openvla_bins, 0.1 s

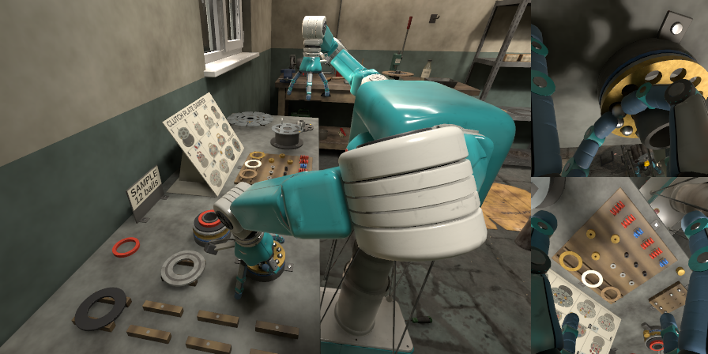R 162 -319 964, -1 86 51, -12 51 -85, 126, tips 0 -72 123, 71 0 123, 0 71 123, -71 0 123. L -9 207 592, 17 72 67, -77 -33 55, 10, tips 0 12 111, 82 0 120, 0 -12 111, -79 0 120. Camera 1366, 1 -86 -51

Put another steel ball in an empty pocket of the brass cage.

128 128 128 128 128 128 255 128 128 128 128 128 128 128 128 128 128 128 128 128 128 128 128 128 128 29 128 128 128 128 128 128 128 127 128 128 128 128
